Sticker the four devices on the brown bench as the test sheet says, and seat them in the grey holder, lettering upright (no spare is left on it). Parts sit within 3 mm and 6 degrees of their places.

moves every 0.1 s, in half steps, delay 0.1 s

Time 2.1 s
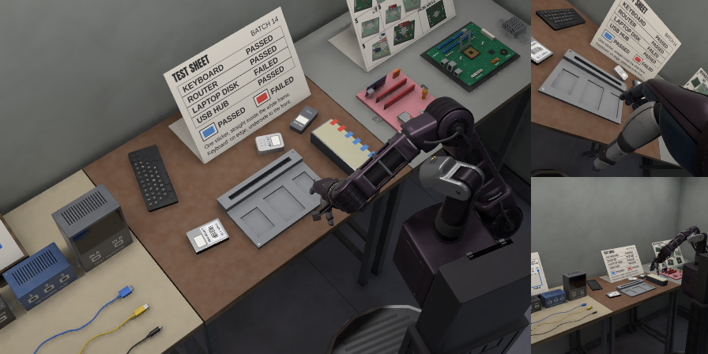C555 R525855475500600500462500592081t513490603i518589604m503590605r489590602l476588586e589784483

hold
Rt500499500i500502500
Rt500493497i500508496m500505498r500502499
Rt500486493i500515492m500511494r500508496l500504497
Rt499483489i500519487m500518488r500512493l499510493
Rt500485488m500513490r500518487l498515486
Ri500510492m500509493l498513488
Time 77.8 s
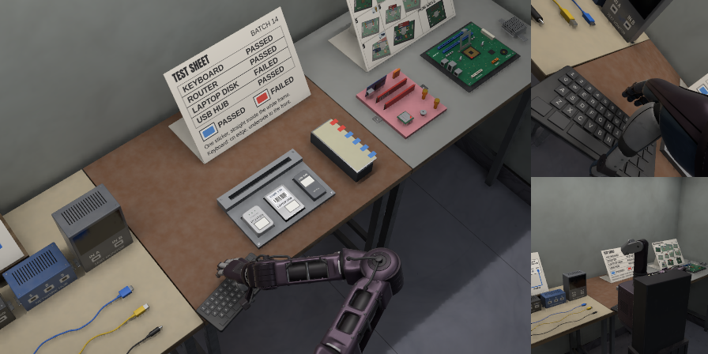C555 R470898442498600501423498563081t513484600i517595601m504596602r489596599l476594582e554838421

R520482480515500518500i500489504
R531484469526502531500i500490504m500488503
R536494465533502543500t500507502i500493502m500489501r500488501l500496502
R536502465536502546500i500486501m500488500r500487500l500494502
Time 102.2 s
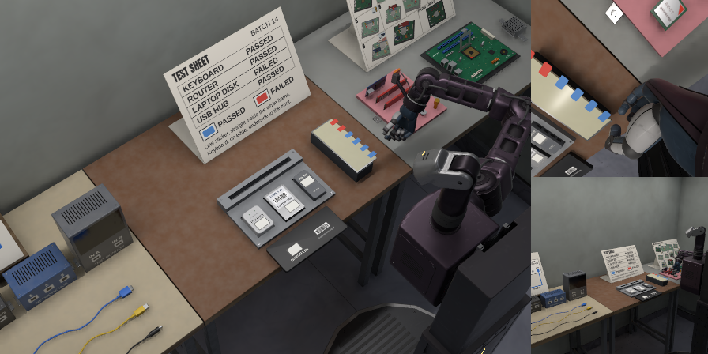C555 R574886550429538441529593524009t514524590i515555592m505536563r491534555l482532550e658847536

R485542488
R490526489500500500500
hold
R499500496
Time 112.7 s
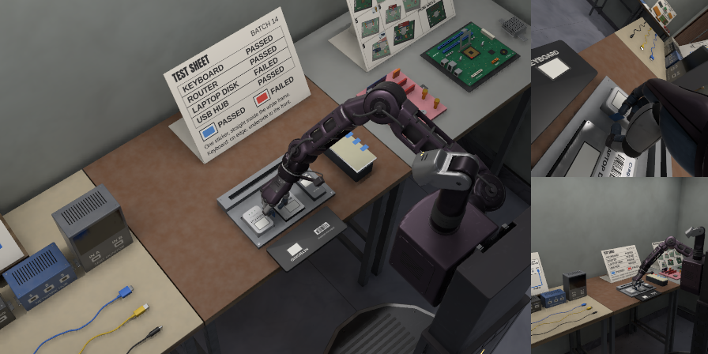C555 R496897498497600497422496438006t515526590i515553592m506537562r492533555l482533550e563809519

hold
hold
R490500491
R480500482e490512495
R474502475e484516491
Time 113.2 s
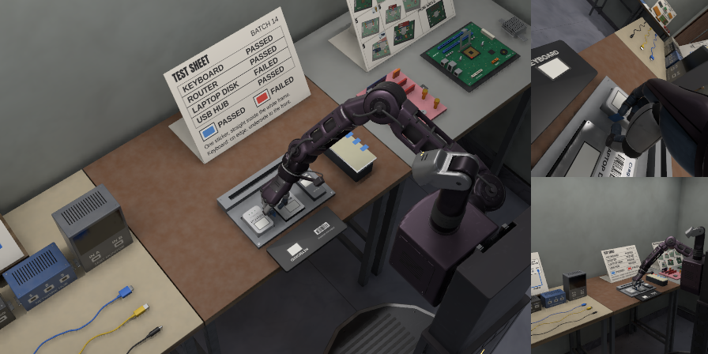C555 R495897498497600497422496438005t515526590i515552592m506537562r492533555l482533550e562810518

R473502474e484516491
R474506475e483516487
R477508478e485516488
R486506486
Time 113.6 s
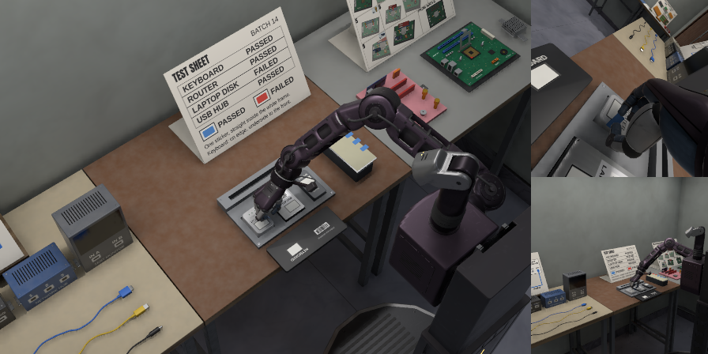C555 R490898494497600497422496438005t515526590i515552592m506537562r492533555l482533550e558813516

R493502494i499500500
Ri499501500
hold
hold
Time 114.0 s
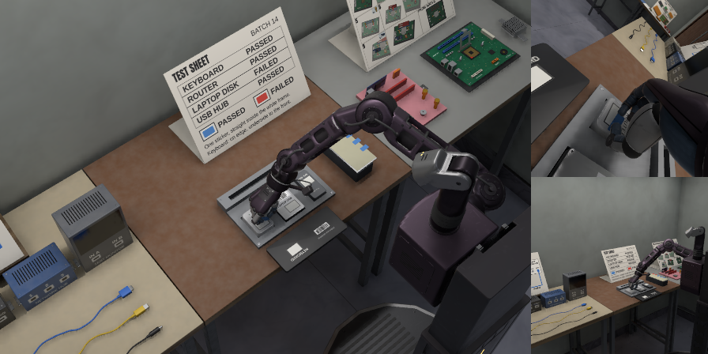C555 R489898493497600497422496438006t515526590i515552592m506537562r492533555l482533550e558814515

R503500497501488502500
R505500496501478502500e502516512
R504500499500480500500
R500498500
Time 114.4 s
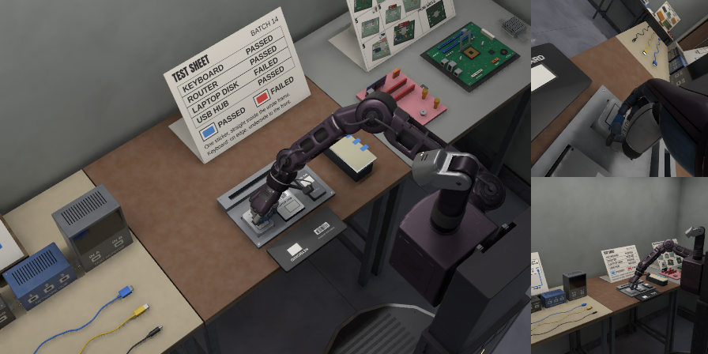C555 R489899492496600497428495431006t515526590i515553592m506537562r492533555l482533550e558816517

R494498489
R489498481e490506491
R489500483e493506494
Ri500499499e497504497
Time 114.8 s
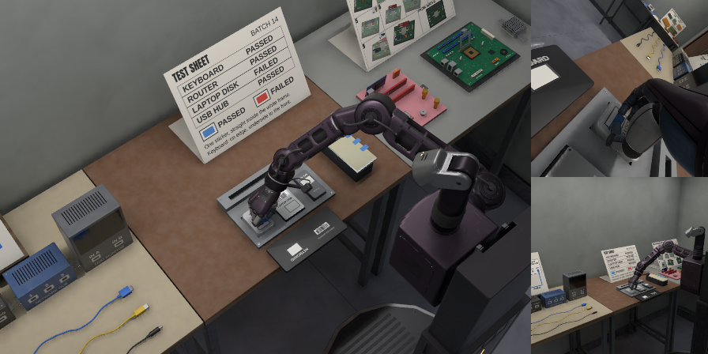C555 R488898490497600497429496430006t515526590i515553592m506537562r492533555l482533550e557817515

R499500498503510501500e503498503
R498498501502520499500i500499500
R498498501500528500500
R496498501500528500500e504488501
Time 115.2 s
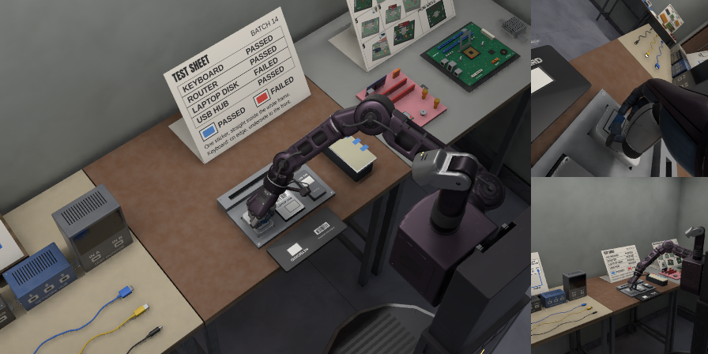C555 R487898490497600498424496436006t515526590i515552591m506537562r492533555l482533550e557815515

R500500500500518500500
hold
hold
hold
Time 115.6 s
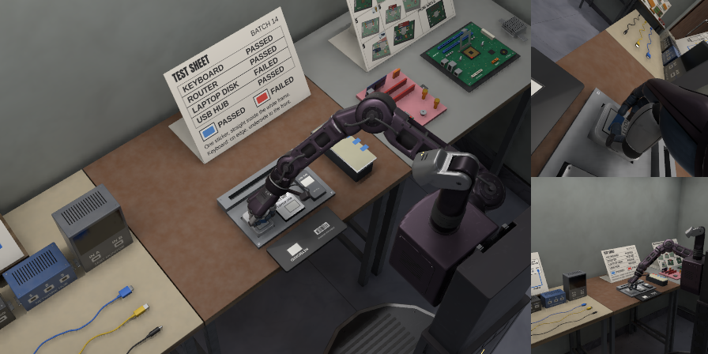C555 R487898491497600498417496444006t515526590i515552592m506537562r492533555l482533550e558815516

R499500498501502502500
R497500497501504502500
R496506495
R495510493i500501500
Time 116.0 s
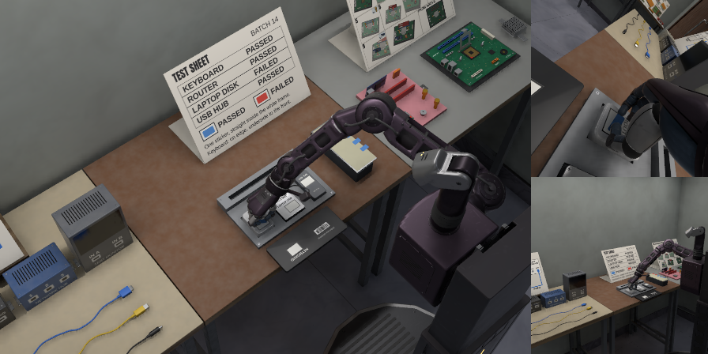C555 R487899490496600498416495445006t515526590i515552592m506537562r492533555l482533550e557815515

R496514495
R497514497e498518505
R499514496
R499512498
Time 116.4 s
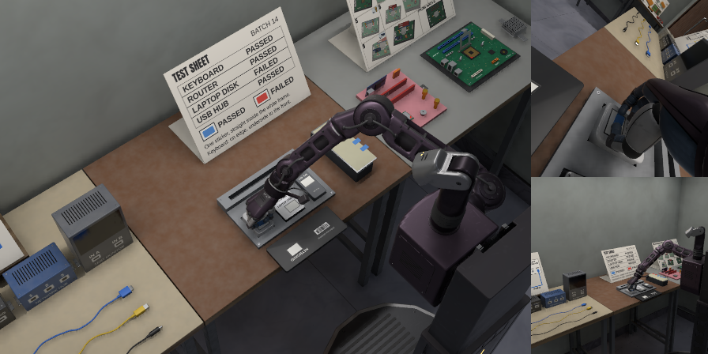C555 R486901490496600498416495446006t515526590i515553591m506537562r492533555l482533550e557817516

Rt500500501
R501510497t500501501i500499500
Rt500504500i500496499m500500499r500501499l500501499
Rt501507498i501493497m500500497r500500497l501500498
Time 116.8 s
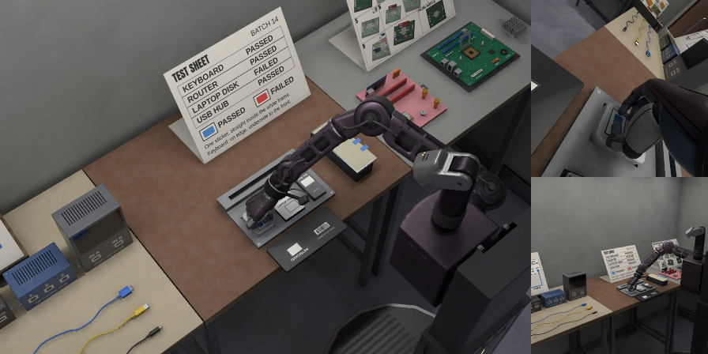C555 R486901490495600498416495446005t514527589i515553591m506537562r492533555l482533550e557818516

hold
R499508498t501503499i501496498r500500499l501500499
R496506495t500496502i499503502m500500501r500500501
Rt499490504i498509503r500500502l500500501
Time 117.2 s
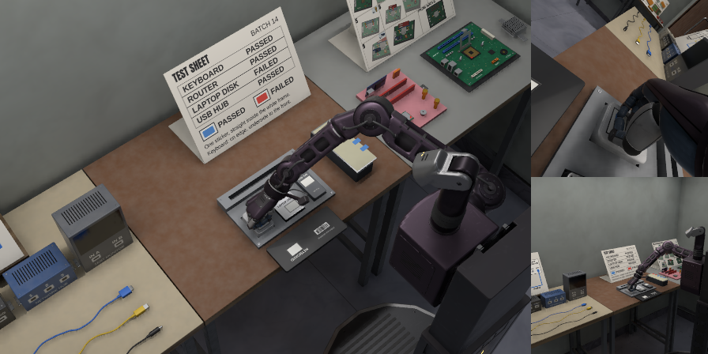C555 R486902490496600498416495446000t515533586i516547588m506537559r492534553l483533548e556818516

R495504493t499490505i498511504m500500502e497512503
R496506495t499489504i498511503m500500502r500500502l500500502
Rt500489504i499508503
Rt500489503i499506502l500500501
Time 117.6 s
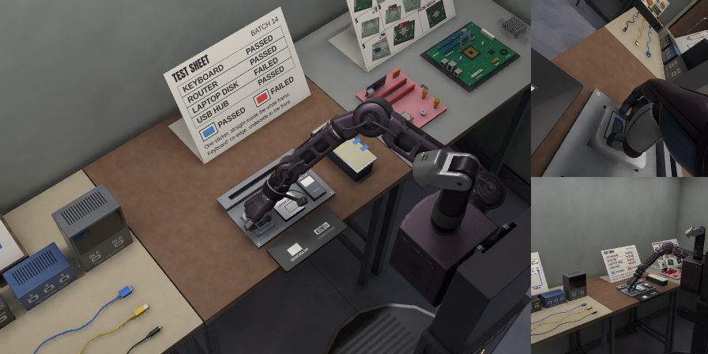C555 R485901489496600498416495446007t514526588i515556590m506537561r492533555l483533549e556819516

Rt500490503i499505502
R501504497
R502494499t500498501i500499500r500500499
R502480499t500504500i501492497m500500498r500500498l500500498
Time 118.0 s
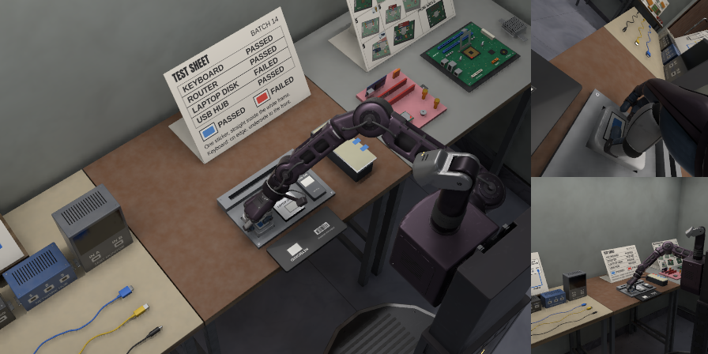C555 R484901489496600498416496446016t514520589i514561592m506537562r492534556l482533550e556818515

R502466499t501509498i502489496m500500497r500500497e511482507
R501464497
Rt500498501i499503502m500500502r500500502l500500501
Ri499506503m500500502r500500502
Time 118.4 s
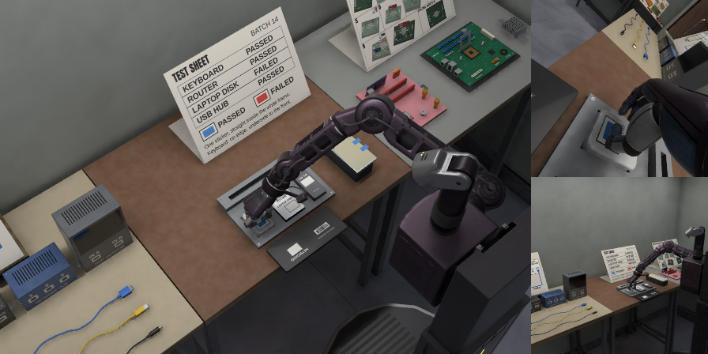C555 R485895489496600498416495445004t515527588i515551589m506537560r492533553l482533548e558815516

hold
Rm500500501l500500501
R503496501498502501500i500499500
R507482508496508501500t500503500i500496499
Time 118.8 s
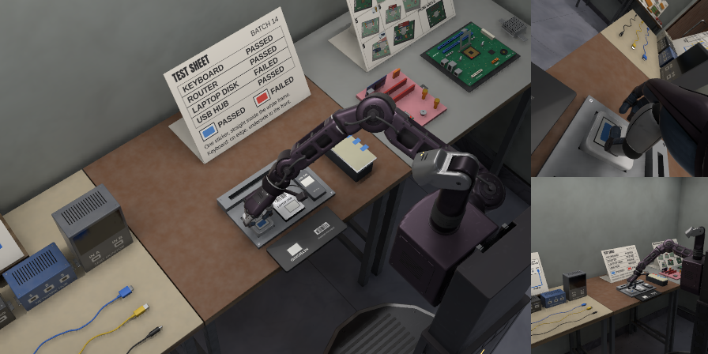C555 R485895489496600498416495445012t514522590i514557592m506537562r492534555l482533550e558815516

R515468518491520505500t500502500i500498500
R531462538483538512500t500503499i500497499
R548462557473556520500t501500500i500501500
R559468568470570524500
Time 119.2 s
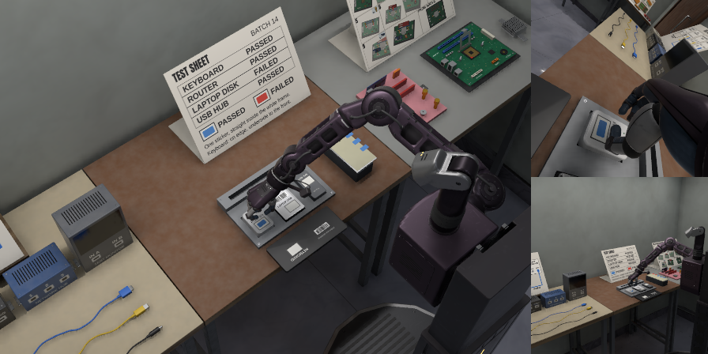C555 R488890493490599492409487461008t514524590i515554591m506537562r492534555l482533550e567809523

R562474571470576522500t500499501
R562482571471580519500e585506563
R560490570472580517500e587536570
R560496570474580511500e584554567
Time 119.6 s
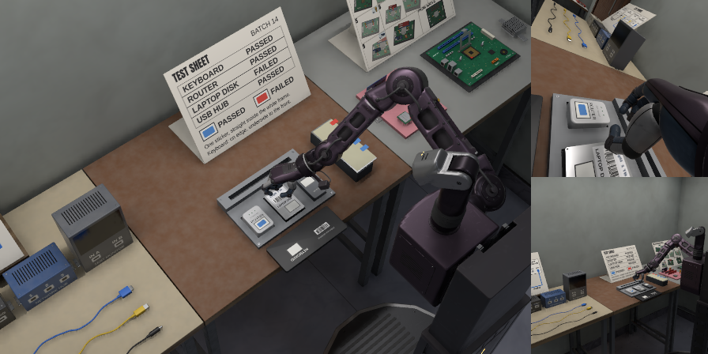C555 R499885507468593483405470513010t514524591i515555591m506537562r492534555l482533550e583809535

R560498572474582505500e575550554
R560496570475582501500e566546542
R557496569471580498500
R555496569470578494500
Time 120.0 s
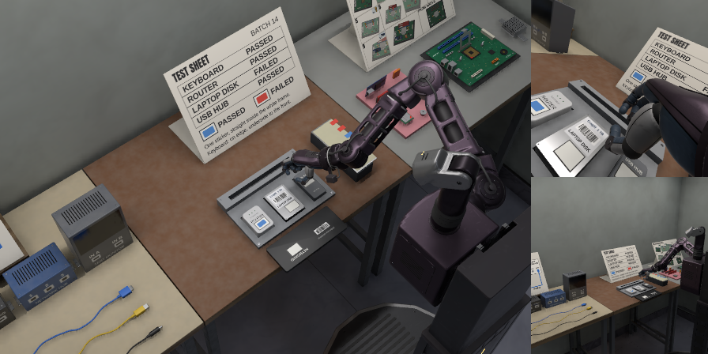C555 R511884520457589487427474563010t514524591i515555591m506537562r492534555l482533550e597818543

R556496571465578491500
R556494573462576488500e537484503
R555494574457574488500e539482503
R555494576452568486500e548478502
